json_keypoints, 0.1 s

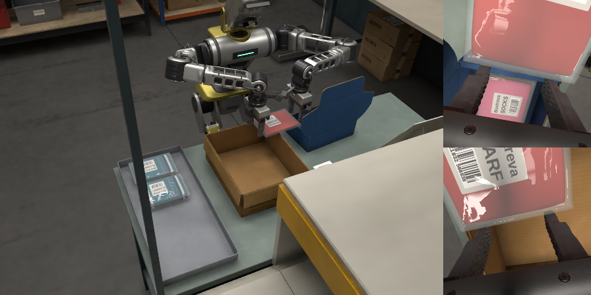R 430 -100 143, -1 1 -100, 100 7 -1, 61. L 418 83 145, 1 -2 -100, -100 -8 0, 60. Base. Camera 1590 -729 1200, -69 29 -66, 39 92 0
{"right": {"points": [430.9, -101.1, 263.4, 389.6, -103.0, 143.7, 470.3, -97.1, 143.2]}, "left": {"points": [416.9, 85.0, 265.4, 377.8, 79.8, 145.2, 457.2, 86.0, 145.6]}, "base": [0.0, 0.0, 0.000]}

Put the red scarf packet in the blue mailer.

{"right": {"points": [426.0, -47.1, 264.4, 386.0, -45.8, 144.3, 466.2, -39.2, 144.6]}, "left": {"points": [411.9, 131.7, 266.3, 372.2, 124.8, 146.5, 451.6, 130.5, 146.3]}, "base": [-0.1, 0.0, 0.000]}
